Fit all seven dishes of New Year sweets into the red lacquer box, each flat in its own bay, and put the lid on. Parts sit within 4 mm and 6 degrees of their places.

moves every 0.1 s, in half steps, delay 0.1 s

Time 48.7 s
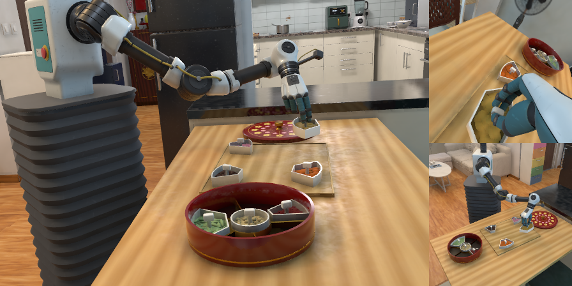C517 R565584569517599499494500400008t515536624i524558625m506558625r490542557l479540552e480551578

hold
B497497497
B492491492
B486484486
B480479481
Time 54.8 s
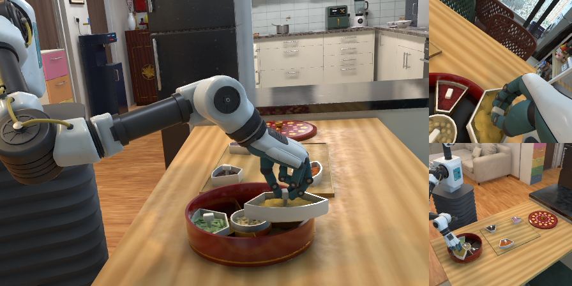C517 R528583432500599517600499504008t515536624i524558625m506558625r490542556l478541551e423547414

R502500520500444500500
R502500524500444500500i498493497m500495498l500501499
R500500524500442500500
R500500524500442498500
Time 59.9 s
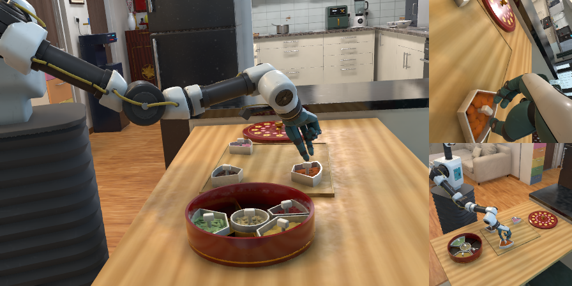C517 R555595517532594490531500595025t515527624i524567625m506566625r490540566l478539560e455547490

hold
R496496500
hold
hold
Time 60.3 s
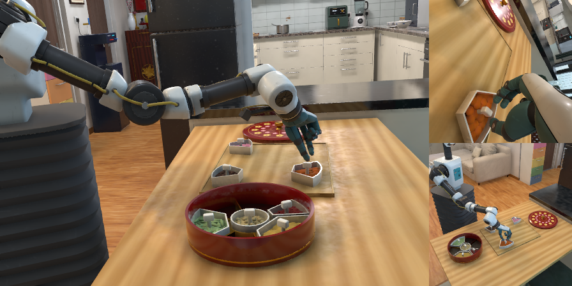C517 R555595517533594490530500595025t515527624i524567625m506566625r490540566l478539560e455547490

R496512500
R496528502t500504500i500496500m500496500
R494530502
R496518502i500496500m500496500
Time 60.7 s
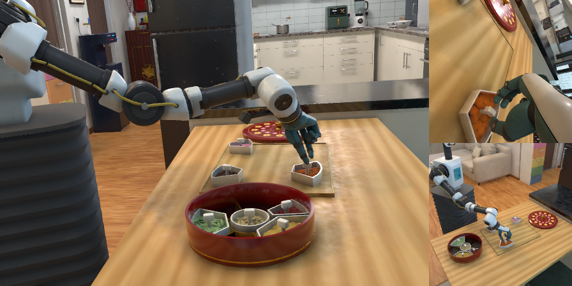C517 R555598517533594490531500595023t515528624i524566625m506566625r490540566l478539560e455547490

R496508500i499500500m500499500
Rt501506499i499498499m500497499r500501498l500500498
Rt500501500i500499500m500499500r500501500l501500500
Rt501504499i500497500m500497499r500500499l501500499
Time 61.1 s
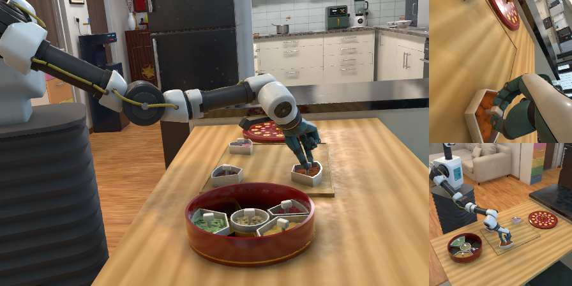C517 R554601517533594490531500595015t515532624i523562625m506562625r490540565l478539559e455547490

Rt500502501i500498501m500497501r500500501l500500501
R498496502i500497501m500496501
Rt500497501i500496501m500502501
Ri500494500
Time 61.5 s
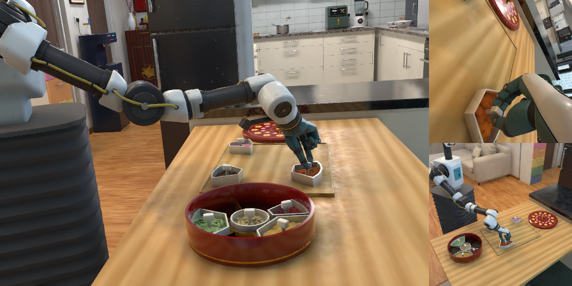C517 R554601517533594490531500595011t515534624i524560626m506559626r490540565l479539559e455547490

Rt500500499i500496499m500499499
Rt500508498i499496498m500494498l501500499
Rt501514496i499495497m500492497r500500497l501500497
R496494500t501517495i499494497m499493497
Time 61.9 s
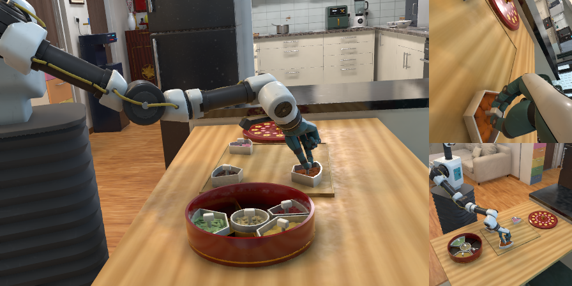C517 R555601517533594490531500595010t515532624i524556626m506558625r490540566l479539559e455547490

R496486500i499493498r500500497l501500497
R498474502i498493498r500500497l501501497
R498450502i498492497
R496428502t501514496r500500497l500500498
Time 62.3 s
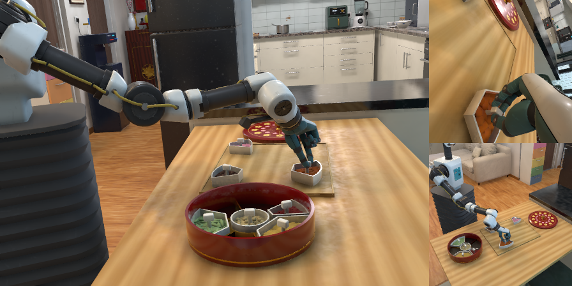C517 R554600517533594490531500595008t515535624i524557626m506557625r490540562l479539555e455547490

R496418502r500500497l500500498
R498426500
R498452500
Rm500493497r499501498l500501499
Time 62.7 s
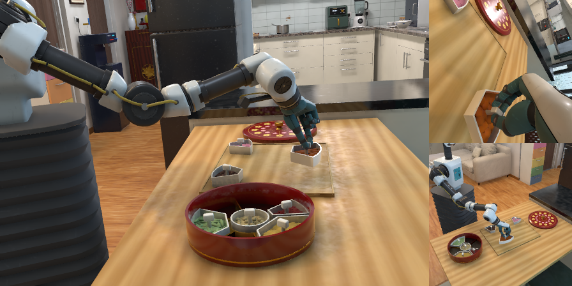C517 R554586517533594490531500595008t515535624i524557625m506557625r491540558l479540553e455547490

hold
R498496502
Rr500502499l500501499
B499499501
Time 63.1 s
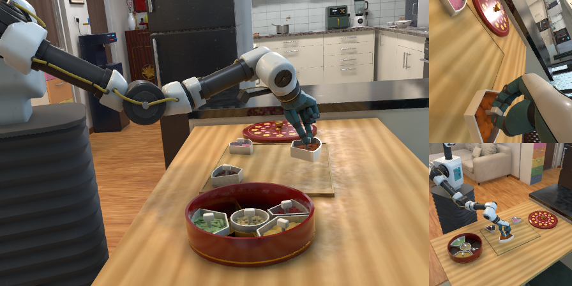C517 R554584517533594490531500595008t515535624i524556625m506557625r490541557l479541552e456546490

B496496505
B493492511
B488487517
B484482522
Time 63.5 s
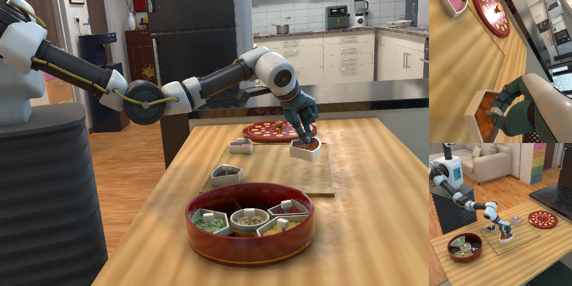C517 R554584519533594490529500596008t515535624i524556625m506557625r490543556l478542551e455547489

B480477528
B478473533
B475470537
B472466541
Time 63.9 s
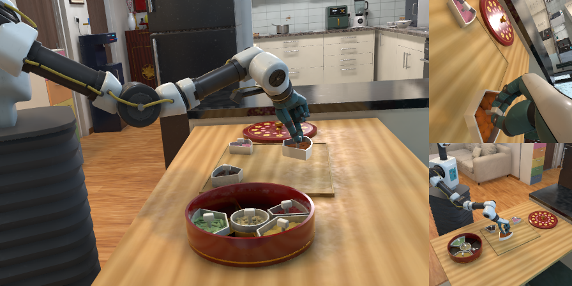C517 R548584521534594493522500598008t515535624i524556625m506557625r490543556l478542551e452547485

B469463545
B468461547
B466460550
B466459550
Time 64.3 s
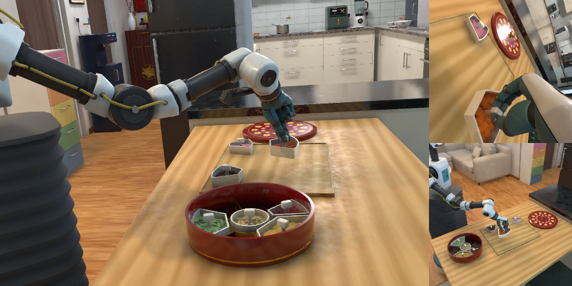C517 R539584526534594497510500600008t515535624i524556625m506557625r490543556l478542551e449547478

Rt502515495i499493498 B465457552
B465457552
B466459551
B466460550
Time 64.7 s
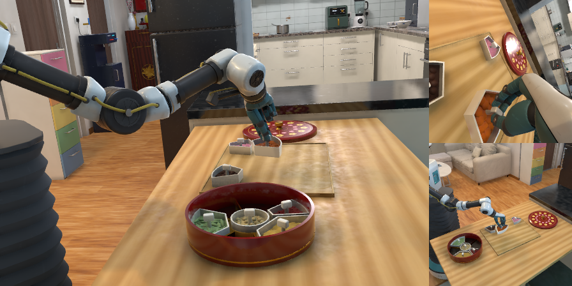C517 R528584529534594502495500600008t515535624i524557626m506557625r490543556l478542551e446546469

B468461548
B469463545
B471465542
B473468539
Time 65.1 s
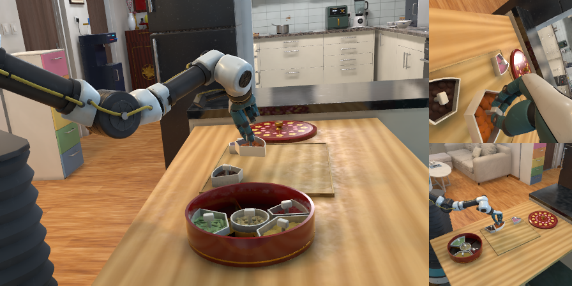C517 R517584531534594507481500598008t515535624i524557626m506557625r490543556l478542551e444546460

B477473534
B480477529
B484481523
B487485518
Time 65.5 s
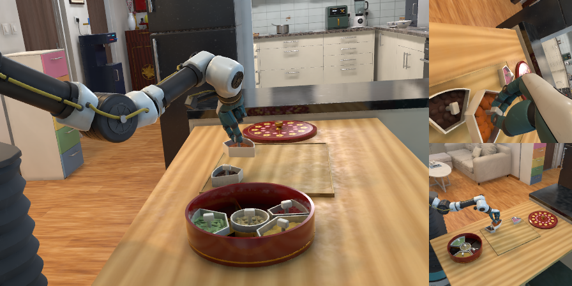C517 R509584531533594510472500596008t515535624i524557626m506557625r490543556l478542551e443546454

B491490513
hold
hold
R496496502498500500500
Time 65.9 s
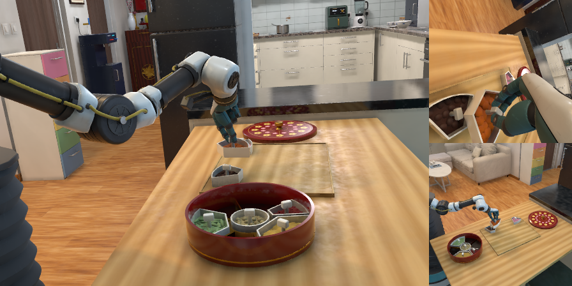C517 R506584531532594512468499595008t515535624i524557626m506557625r490543556l478542551e443546451

hold
hold
hold
hold
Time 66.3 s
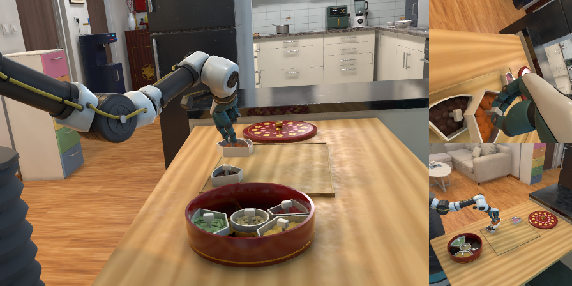C517 R506584532532594510468500595008t515535624i524557626m506557625r490543556l478542551e443546451

hold
hold
hold
hold
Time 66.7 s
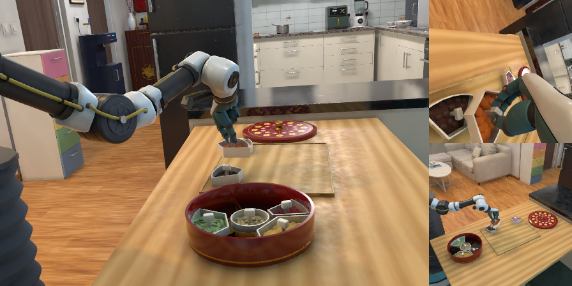C517 R506584532532594511468500595008t515535624i524557626m506557625r490543556l478542551e443546451

R504488466500488500500
R512484430500474498500
R521486398500464498500
R521492386500458500500
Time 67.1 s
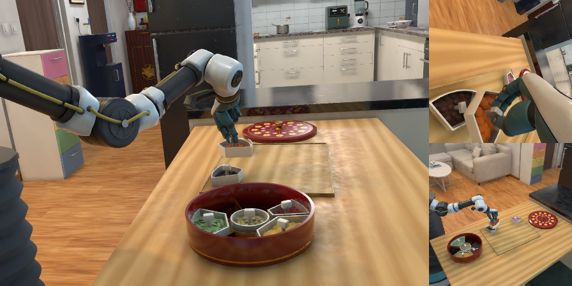C517 R507582526532594513461500592008t515535624i524557626m506557625r490543556l478542551e446549447

R523496382500454500500
R521498384502452500500
R521496382502452500500
R521496380500452500500
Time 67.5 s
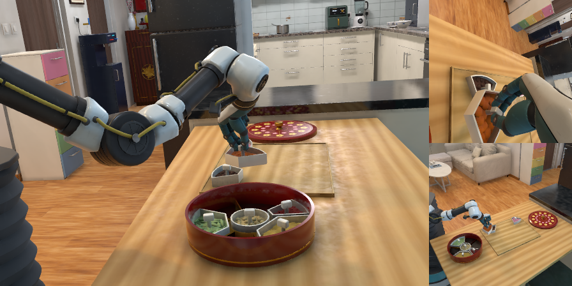C517 R512582504527593523435500576008t515535624i524557626m506557625r490543556l478542551e456552429

R521500382500452500500
R521506386500454500500
R517510404500462502500t501514495m500492496
R511510428500472502500
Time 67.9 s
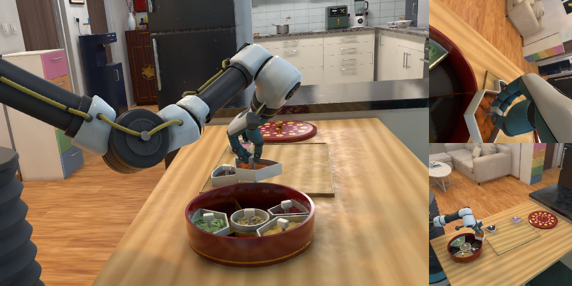C517 R517583480519593531414500551008t515535624i524557626m506557625r490543556l478542551e465549414

R506504462500484500500
R500498486
hold
R496496498
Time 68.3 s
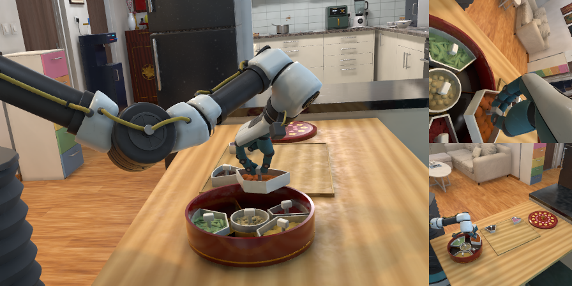C517 R519585471514593534408500539008t515535624i524557626m507557625r490543556l478542551e467546411

hold
hold
R498500498498498502500
R498508500498498504500
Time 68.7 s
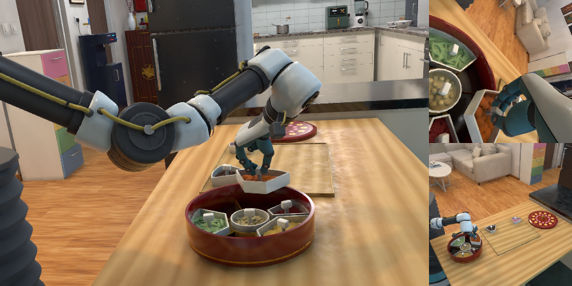C517 R519585471514593533408500539008t515535624i524557626m507557625r490543556l478542551e467546410

R496516502500498504500
R496522500
R496534498
R496544498
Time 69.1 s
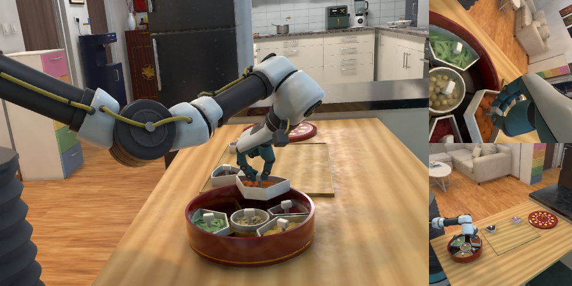C517 R519590471511594533407498538008t515535624i524557626m507557625r490543556l478542551e467546413

R496538500
R498526500
R496516500
R496514498
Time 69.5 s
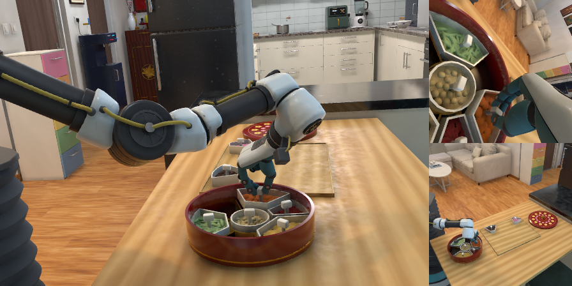C517 R519598471511594533407498538008t515535624i524557626m507557625r490543556l478542551e466546415

R496510498
R496508498
hold
R498498498
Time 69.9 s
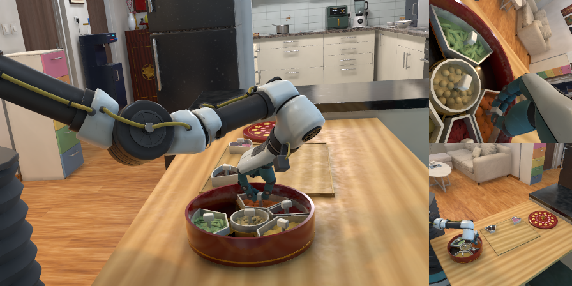C517 R519601471511594533407498538007t515535624i524557626m507557625r490543556l478542551e466546416

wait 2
Rt501511497i499495498m499494497
R498496496t501504499i500498499m500498499
R498494496t500499500i500501500m500501500
R498492496t500497500i500503500m500503500
R498480498t500495500i500505500m500504500
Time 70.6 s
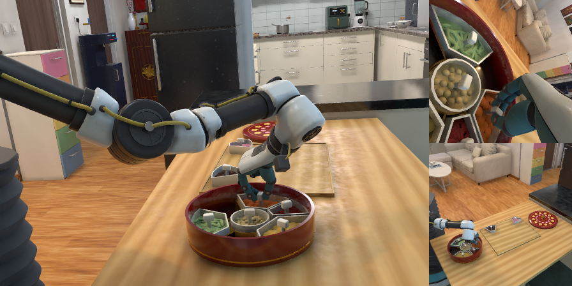C517 R519601471511594533407498538009t515534624i524558626m507559625r490543556l478542551e466546417

R496466500500502500500t500492500i500510499m500508500r500499502l500500503
R492456514498512500500t500495500i499508499r500498506l500499503
R486458530498524500500i499504500m500504500r500499504l501498506
R478464550496538502500
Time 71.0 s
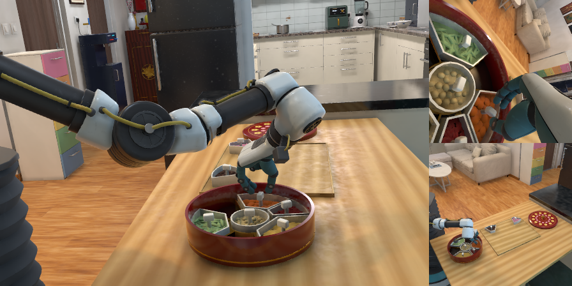C517 R519596471512594532409498541025t515527624i524567625m507566625r490541559l478541553e466547414

R472470564496550502500r500500502l500500503
R471482574494558504500i500499500l500500502
R469490576494562504500r500500502
R471496578496562504500r500500502
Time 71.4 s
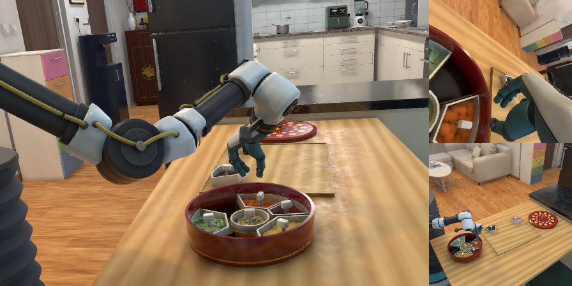C517 R515590483520595524426499568026t515527624i523567625m507567625r490541562l478540558e461554414

R471496578496562504500r500500502l500500501
R473496578496562506500r500500502
R471496578498564506500
R473498576498564506500r500499501
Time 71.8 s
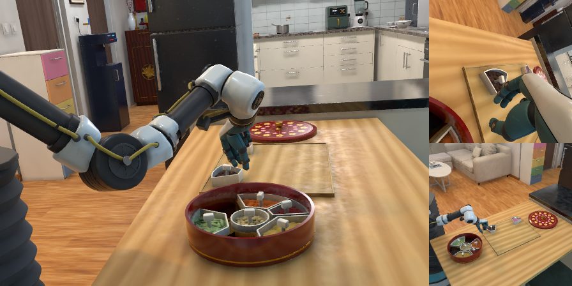C517 R510590499523597510462499593026t515527624i523567625m507567625r490541565l478540559e450560424

R473500578498564506500r500499501l501499500
R475508578498562506500
R473516576500560506500
R478518562500550504500
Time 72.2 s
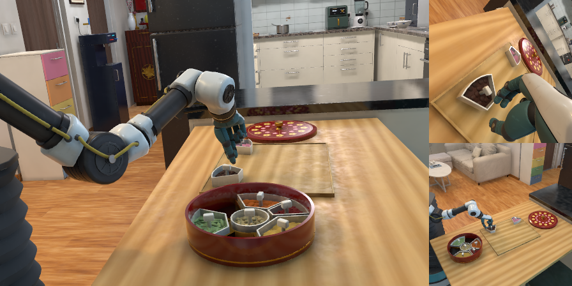C517 R505591514520598499506500600026t515527624i523567625m507567625r490540566l479539559e438561439

R482514546500538504500
R490508524500522502500
hold
hold
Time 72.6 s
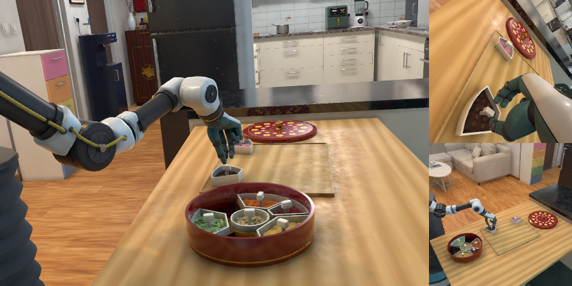C517 R501595524516599494533500594026t515527624i523567625m507567625r490540566l479539559e432558448

hold
R496496500
R496498500
R496512500
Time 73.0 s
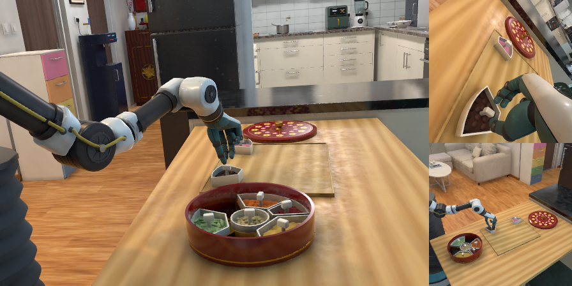C517 R501595524516599494533500594026t515527624i523567625m507567625r490540566l479539559e432558448

R496526498t500505500i500495500m500495500
R496530498
R498520500t500502500i500498500m500498500
R498508500t500504499i500498499m499499499r500500499
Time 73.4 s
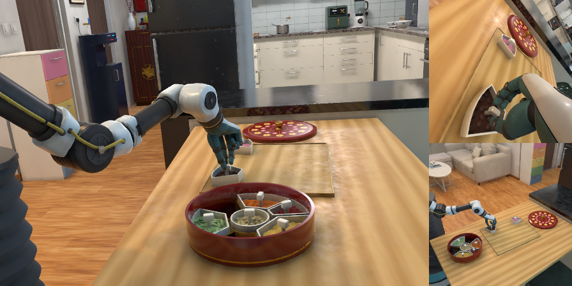C517 R501600524516599494533500594018t515530624i523563626m507563625r490540566l479539559e431558448

Rt500499500i500499500m499500500r500501500
Rt500504499i500497499m500497499
Rt500502501i500497501m500497501r500500501
Rt500503501i500496501m500496501
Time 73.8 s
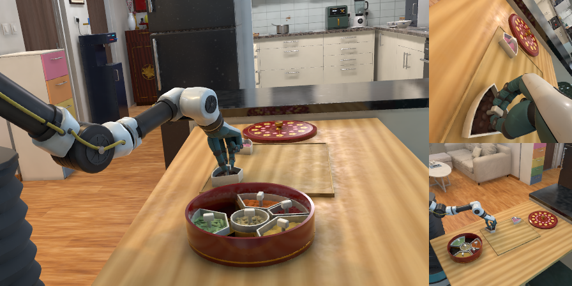C517 R501601524516599494533500594015t515532624i523561625m506562625r490541566l479539559e431558447

Rt500503500i500496500m500496500
Rt500505500m500495500
Rt500503499i500497499m500499499
Rt501509497i499495498m500497498r500500498l500501499
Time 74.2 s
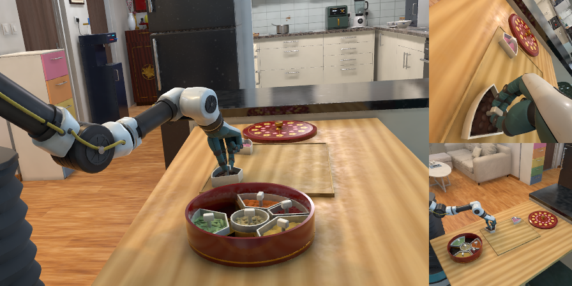C517 R501601524516599494533500594010t515534625i524558626m506558626r490540566l479539559e431558447

Rt501514495i499492498m500495497r500500497l500500497
Rt501515495i498491497m500494497r500500497l501500497
R498492500r500500497l501500497
R498484500r500500497
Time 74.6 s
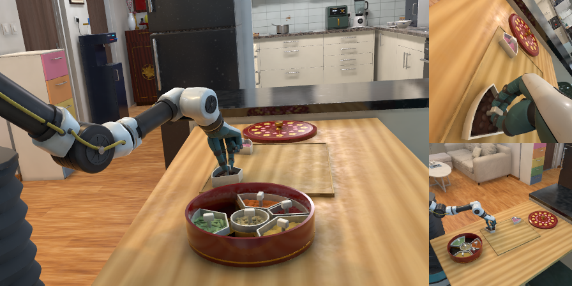C517 R501601524516599494533500594008t515535624i524557626m507558625r490540564l479539557e431558447

R498462500t502515495r500500497l500500498
R498436500r500500497l500500498
R496420500
R496420500r500501497l500501498
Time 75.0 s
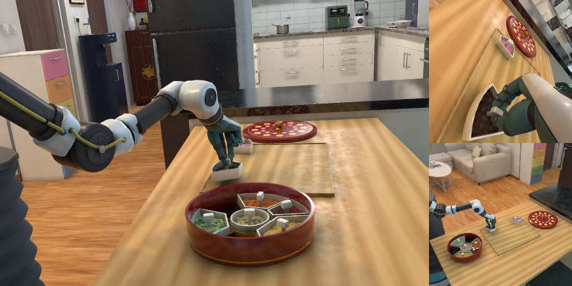C517 R501595524516599494533500594008t515535624i523557626m507558625r491540560l479539554e432558448

R498440498
R498466500
Rr499501499l500501499
hold
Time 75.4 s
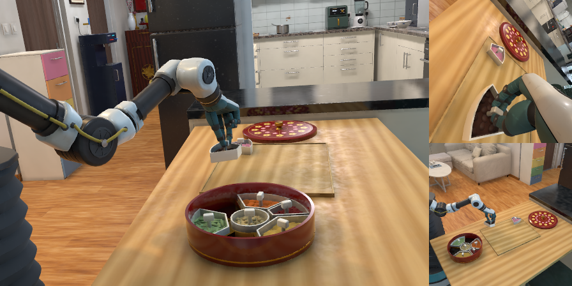C517 R501583524516598494533500594008t515535624i523557626m507558625r491541558l479540552e433556450

hold
R498490462500484500500r500501499l500501499
R499484424500466500500
R503486388500452500500
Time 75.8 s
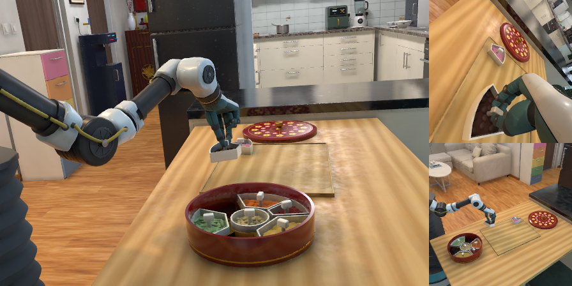C517 R501583523516599495530500595008t515535624i523557626m507558625r490542557l478541551e433557448

R503492376500444500500
R503496370500442502500
R501496374500442502500
R501496378500442502500
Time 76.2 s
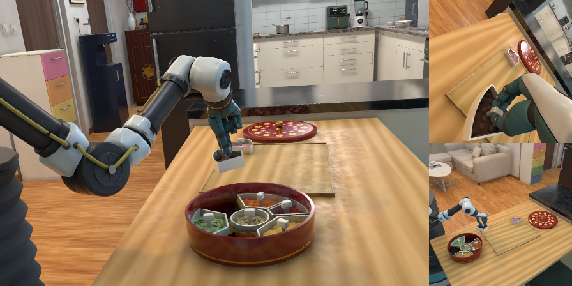C517 R502582499517598501495500600008t515535624i523557626m507558625r490542556l478542551e443565426

R499496380500442502500
R501494376500442502500
R501494372500440504500
R501494368500438504500
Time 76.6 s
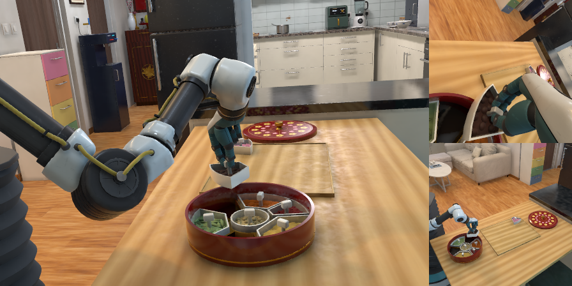C517 R503582475515599508456500590008t515535624i523557626m507558625r490542556l478542551e457560396

R501496366500438502500
R503500368500438502500
R503504372498440502500
R501508392498450502500
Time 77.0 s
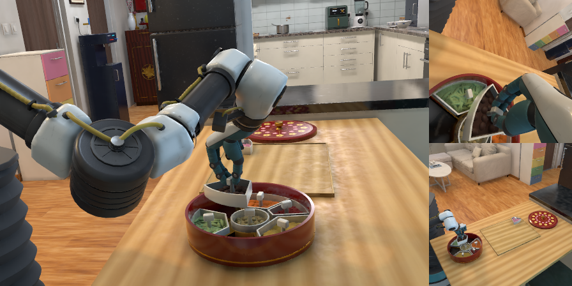C517 R503583449510599513423499564008t515535624i523557626m507558625r490542556l478542551e465544373

R499510418498462502500
R500506454500478502500
Rt503515495m499494498r500501499
hold
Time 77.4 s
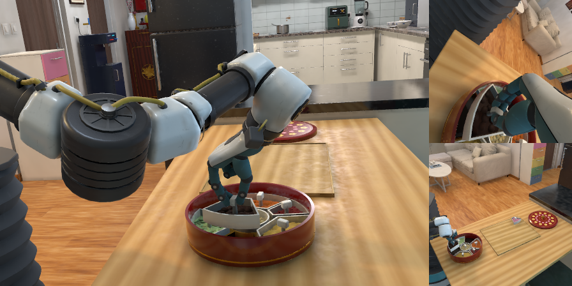C517 R504585432505599515408499540008t515535624i523557626m507558625r490542556l478542551e467535365

R496496500
hold
hold
R498500500500498500500
